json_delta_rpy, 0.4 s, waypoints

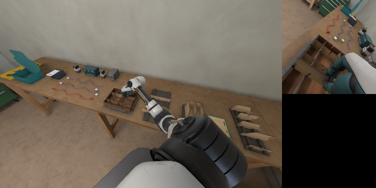R 546 -323 90, 5 5 -100, 86 51 7, 0, tips 15 40 124, 23 54 126, 6 54 125, -10 43 56, -22 42 51. Base. Head -42 46. Camera 52 -59 704, 52 -46 -73, -66 -75 0

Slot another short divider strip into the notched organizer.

{"arm": {"position": {"x": 0.0, "y": 0.7, "z": -15.6}, "rotation": {"roll": -0.1, "pitch": 0.0, "yaw": 0.0}, "thumb": {"thumb_x": 1.8, "thumb_y": 15.0, "thumb_z": -5.7}, "index": {"index_x": -1.8, "index_y": -6.9, "index_z": -2.9}, "middle": {"middle_x": -0.9, "middle_y": -7.4, "middle_z": -4.0}, "ring": {"ring_x": -0.2, "ring_y": -0.9, "ring_z": 1.0}, "little": {"little_x": 0.3, "little_y": 0.0, "little_z": 0.0}}, "base": {"forward": 0.1, "left": -0.5, "turn_left": 0.0}, "head": {"pan": 0.1, "tilt": 0.0}}
